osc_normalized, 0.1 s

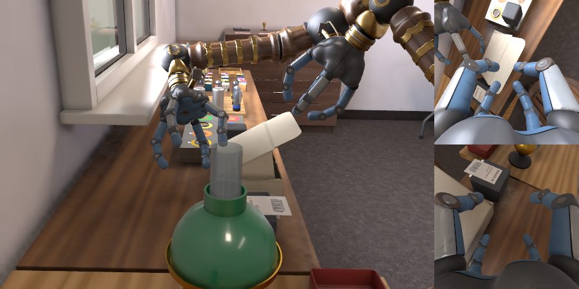R 682 81 125, -42 65 -63, 89 15 -43, 133, tips 0 -77 179, 76 0 179, 0 76 179, -77 0 179. L 450 -36 233, 55 -11 -83, -10 -99 7, 50, tips 0 35 178, 35 0 179, 0 -34 179, -34 0 179. Base. Camera 367 916 494, 27 -89 -37, -95 -30 2

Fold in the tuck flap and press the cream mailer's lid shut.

[-0.001, -0.002, 0.001, 0.000, 0.000, 0.000, -0.37, 0.000, 0.000, 0.000, 0.000, 0.000, 0.000, 0.000, 0.000, 0.000, 0.000, 0.000, 0.000, -0.056, -0.044, -0.066, -0.016, -0.024, 0.098, 0.48, 0.000, 0.000, 0.000, 0.000, 0.000, 0.000, 0.000, 0.000, 0.000, 0.000, 0.000, 0.000, 0.000, 0.000, 0.000]
